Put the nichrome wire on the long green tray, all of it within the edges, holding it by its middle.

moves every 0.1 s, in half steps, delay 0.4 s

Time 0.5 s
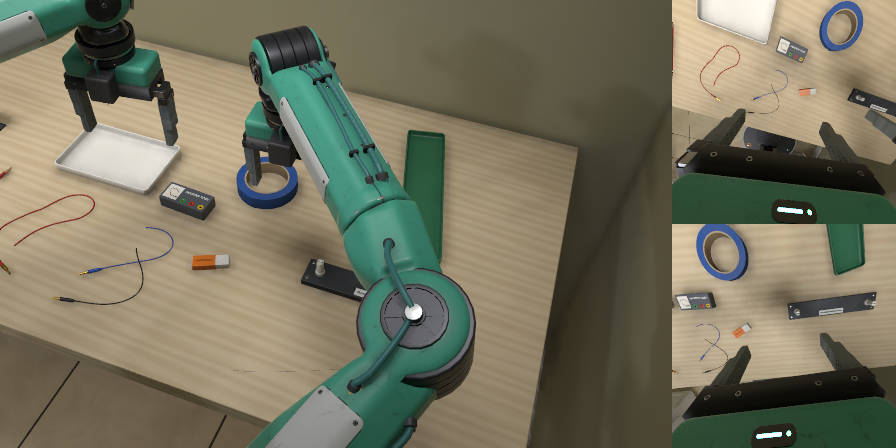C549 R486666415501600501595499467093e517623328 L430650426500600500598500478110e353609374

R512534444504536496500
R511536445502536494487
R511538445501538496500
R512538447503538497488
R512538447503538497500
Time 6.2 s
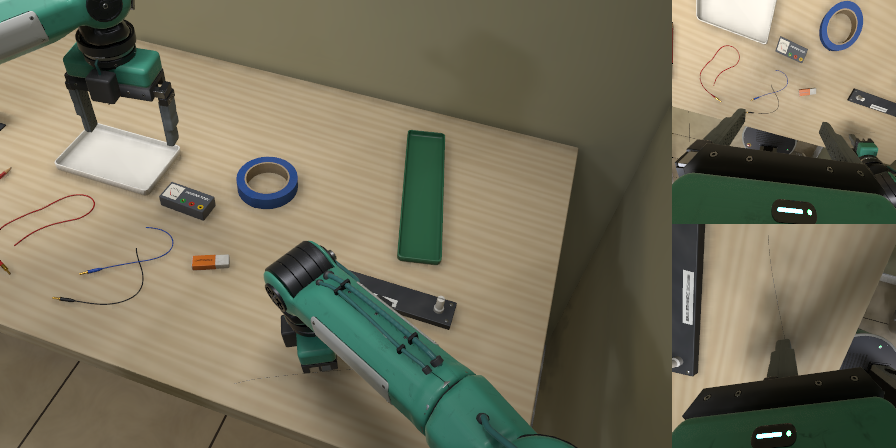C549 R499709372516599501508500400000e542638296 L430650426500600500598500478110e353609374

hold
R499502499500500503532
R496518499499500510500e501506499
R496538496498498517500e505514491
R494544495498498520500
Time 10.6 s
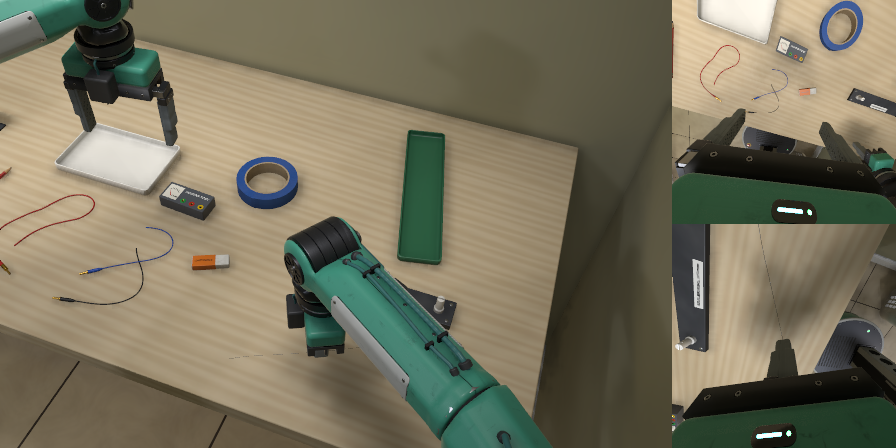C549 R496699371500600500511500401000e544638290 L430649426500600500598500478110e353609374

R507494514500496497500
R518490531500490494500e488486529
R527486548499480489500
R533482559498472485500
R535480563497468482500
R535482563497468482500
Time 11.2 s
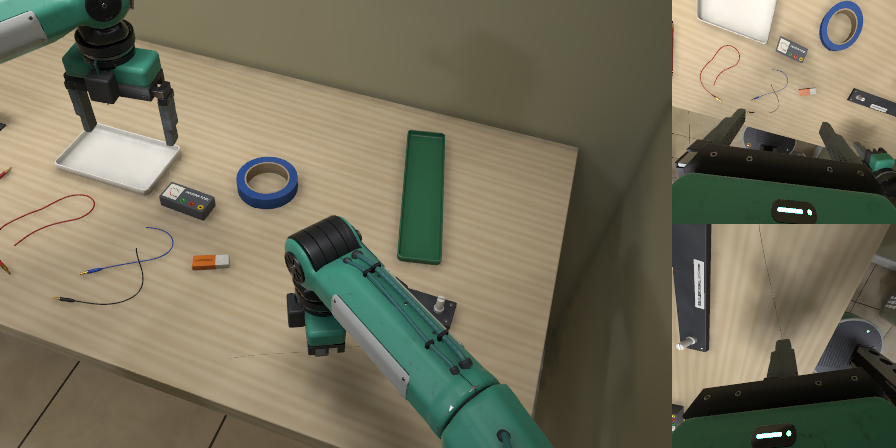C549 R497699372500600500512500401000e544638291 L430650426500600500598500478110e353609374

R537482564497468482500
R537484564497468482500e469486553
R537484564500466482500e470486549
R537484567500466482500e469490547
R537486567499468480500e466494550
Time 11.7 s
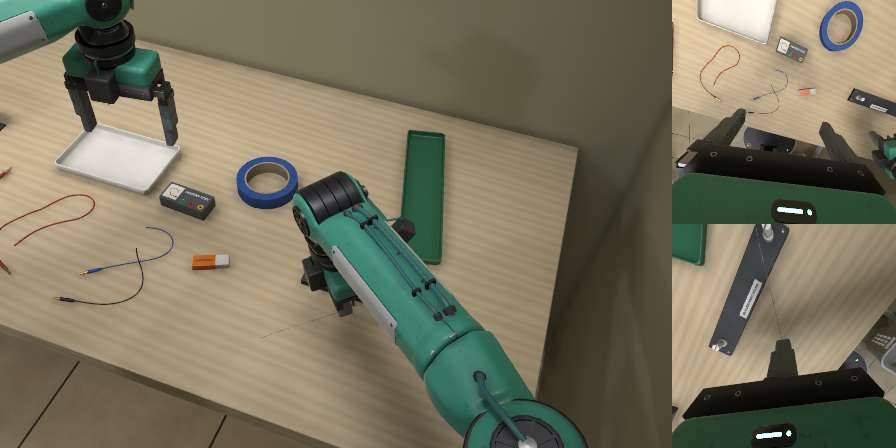C549 R506696387513599499535494407000e538634303 L430650426500600500598500478110e353609374

R537486567499468480500e466494547
R537486567497466482500
R537488567499468483500
R537490567500468482500
R535490569499466480500
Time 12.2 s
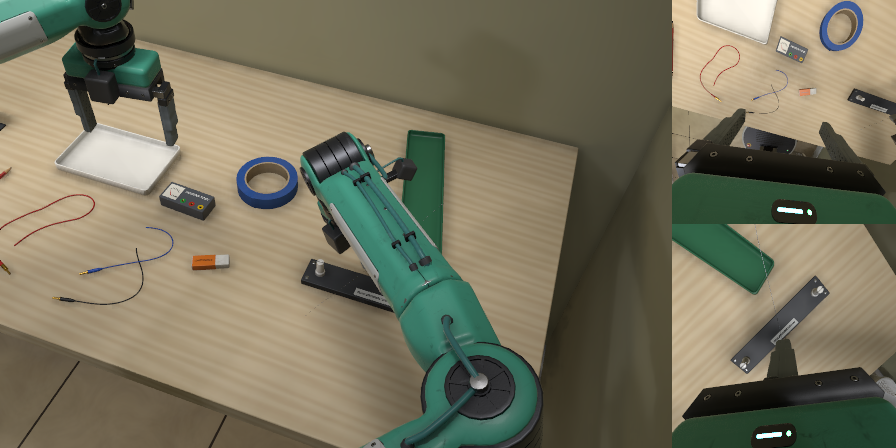C549 R516692405528596503559485421000e531631315 L430650426500600500598500478110e353609374

R535492569497466482500
R535494569499468483500e459508546
R535496569500468482500
R534498567499466480500
R534504567499466480500
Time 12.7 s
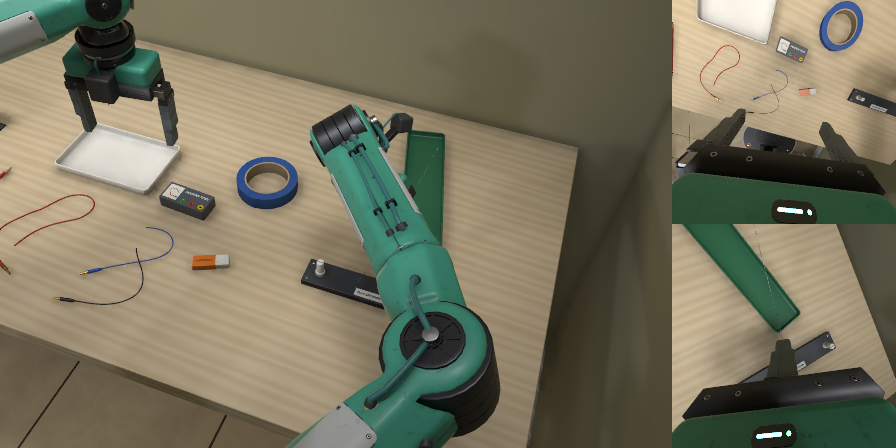C549 R526690423541590511577472442000e522631326 L430650426500600500598500478110e353609374

R534508567499468483500
R532516566499480489500
R526526558502492494500
R517530539
R510528522
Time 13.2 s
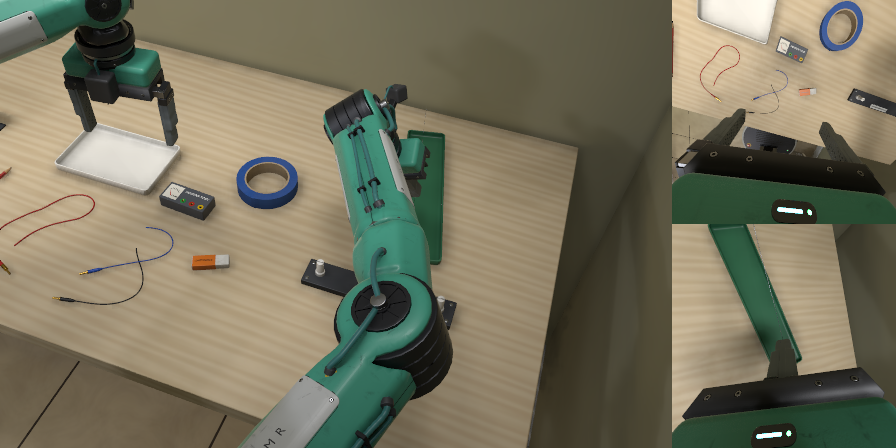C549 R536690442550584523585458468000e513635336 L430650426500600500598500478110e353609374

R505516507
hold
hold
hold
hold
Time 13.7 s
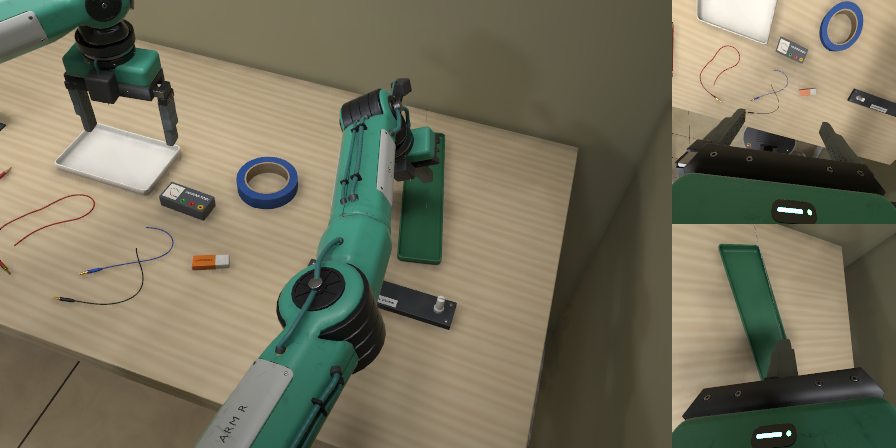C549 R542697455552581527585454476000e498646348 L430650426500600500598500478110e353609374

hold
R495496493
R494496492
hold
hold
R497498495
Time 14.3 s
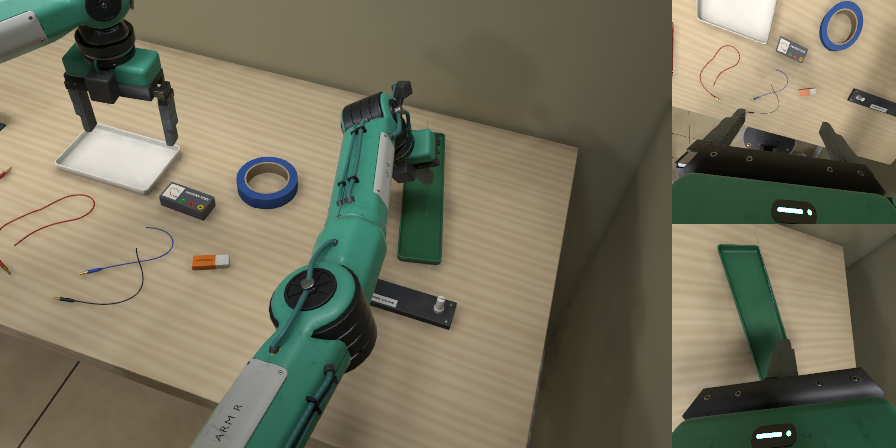C549 R542698456552581528585454475000e497647348 L430650426500600500598500478110e353609374

hold
R498506493
R500520494500502500500
R500532494500504500500
R498534496
R500528494500502500500
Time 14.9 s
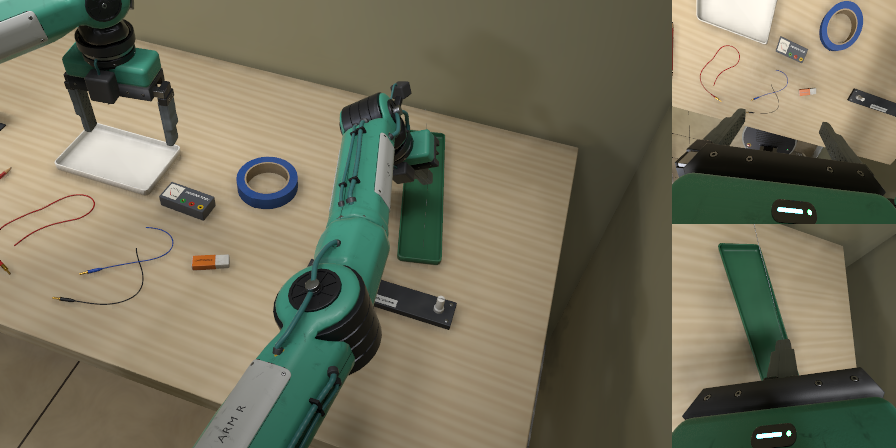C549 R542698455552581528585454475000e498647348 L430650426500600500598500478110e353609374

R497522495
R495516493
R495514493
R498510493
R497506495
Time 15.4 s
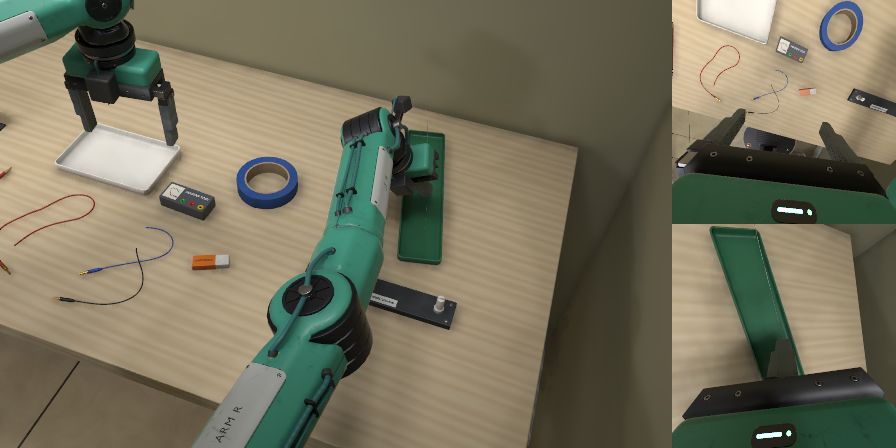C549 R543706455552581526585454474000e495652349 L430650426500600500598500478110e353609374

R497502495
hold
hold
hold
hold
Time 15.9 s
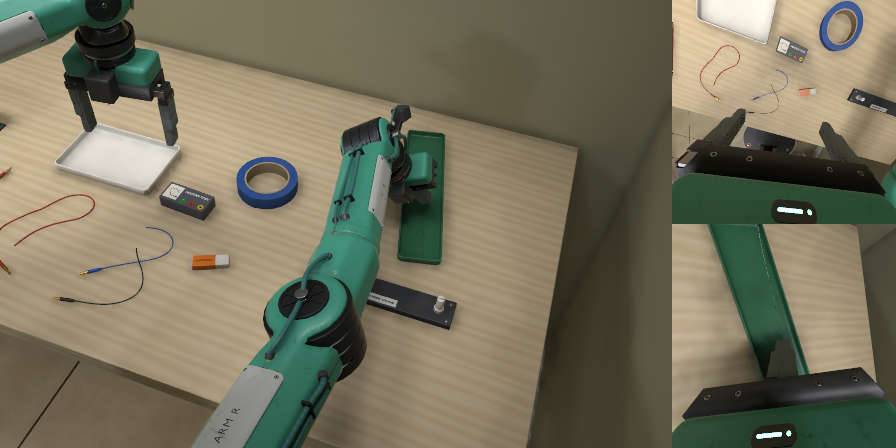C549 R543710455552581526585454474000e494654349 L430650426500600500598500478110e353609374

hold
R495494493
hold
R497496492
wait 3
R497496495500500500513
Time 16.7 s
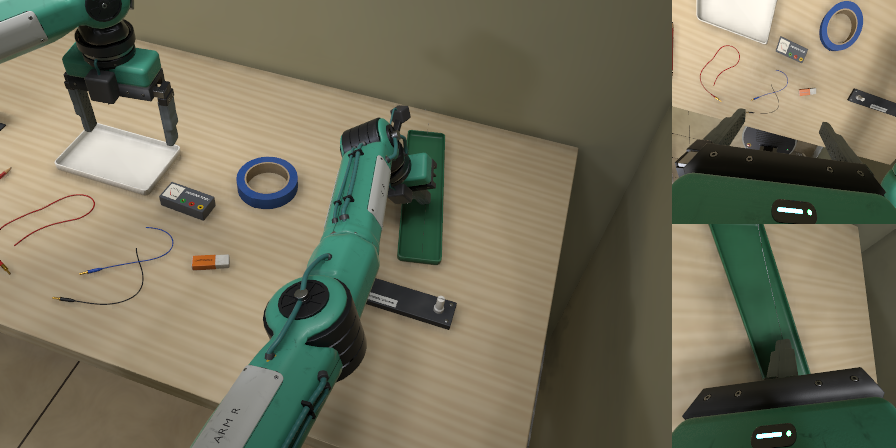C549 R543710455552581526585454474000e494654349 L430650426500600500598500478110e353609374

hold
hold
hold
R495482493
R495460493
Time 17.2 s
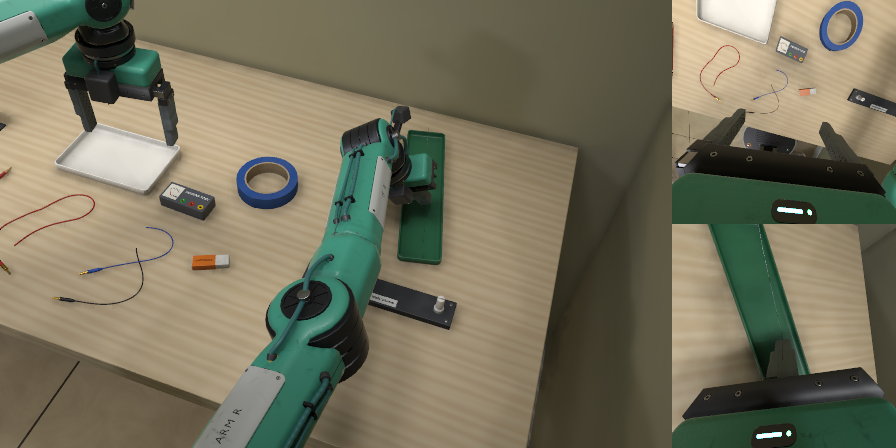C549 R543710455552581526585454474008e495654349 L430650426500600500598500478110e353609374

R492432488501500499527e515458492
R486408474e541432478
R480394459500500500540e556420458
R477394450499500501540e551426454
R480420456499500501540
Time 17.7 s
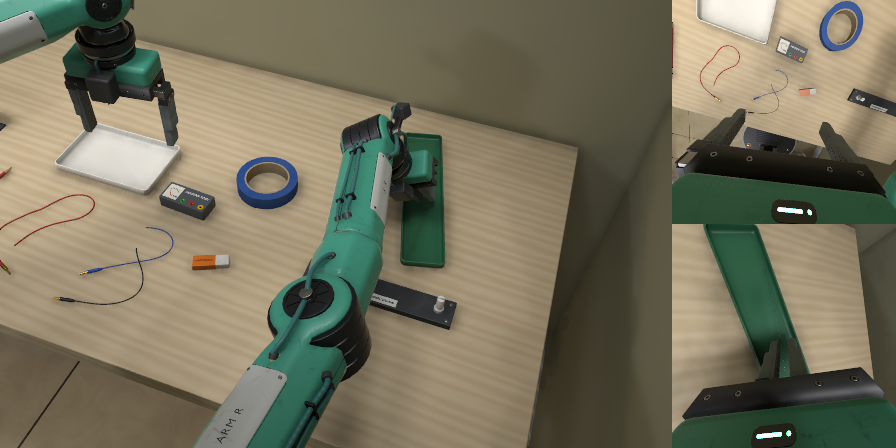C549 R543707455552581526585454473013e496652349 L430650426500600500598500478110e353609374

R487458478500500500530
hold
hold
hold
R497496495
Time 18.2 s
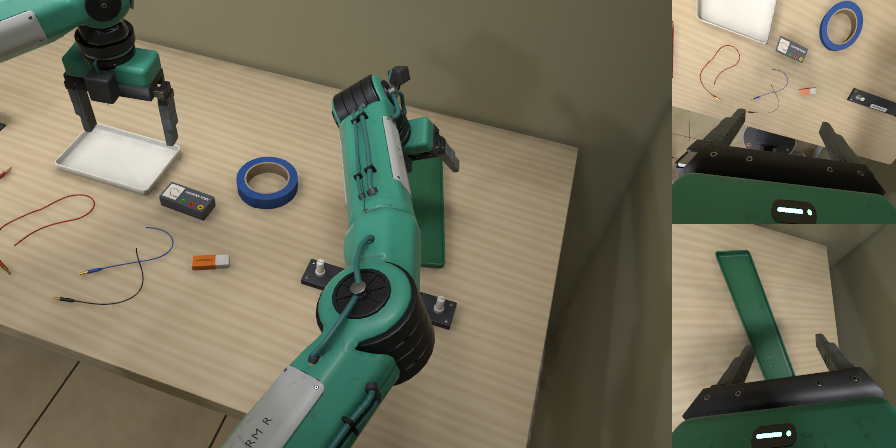C549 R539683446553581526584454474101e510633338 L430649426500600500598500478110e353609374

hold
hold
hold
hold
hold
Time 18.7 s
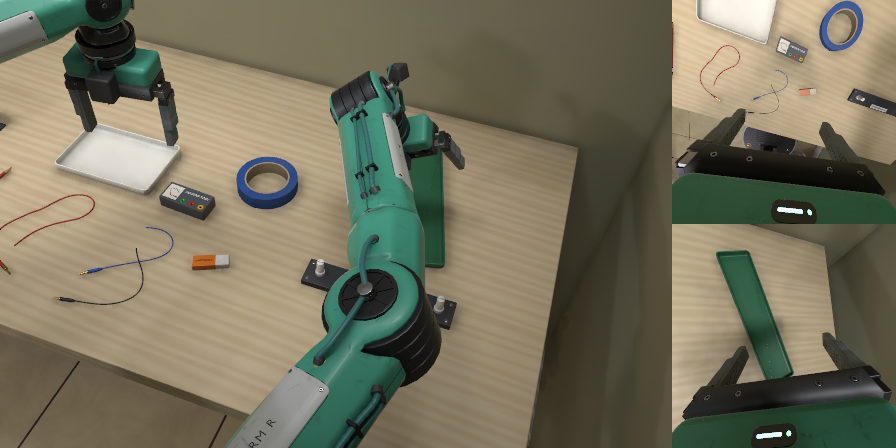C549 R539682445553581526584453473110e511632337 L430650426500600500598500478110e353609374

hold
hold
hold
hold
hold
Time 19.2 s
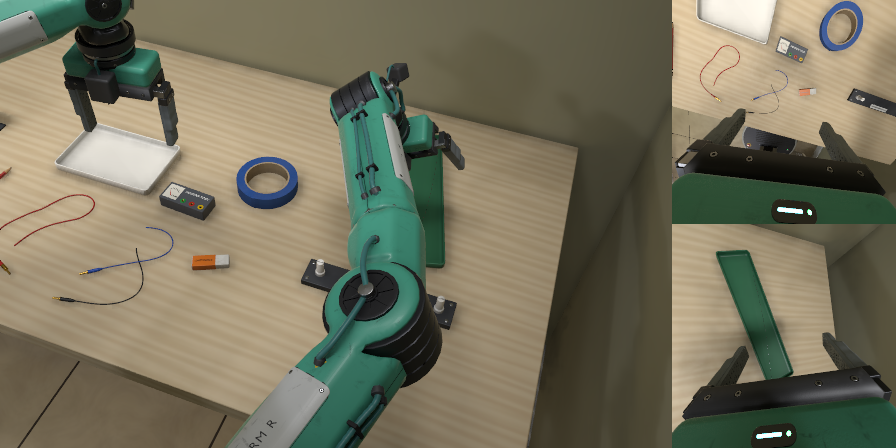C549 R539682445553581526584453473110e511632337 L430650426500600500598500478110e353609374

hold
hold
hold
hold
hold
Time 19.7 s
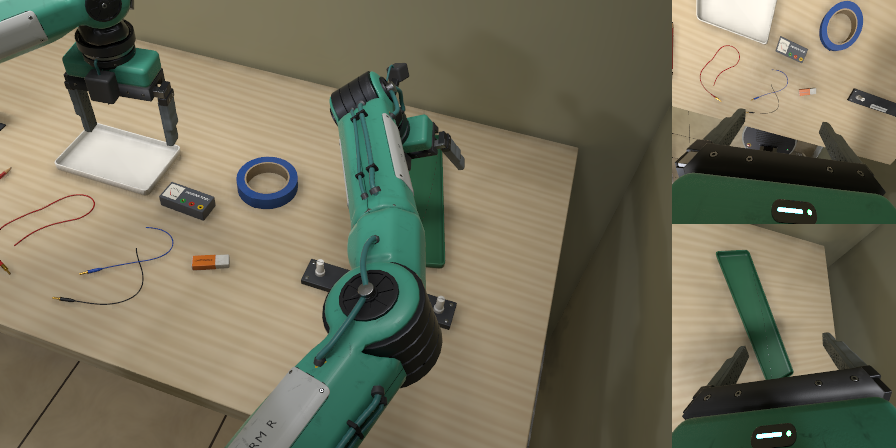C549 R539682445553581526584453473110e511632337 L430650426500600500598500478110e353609374

done
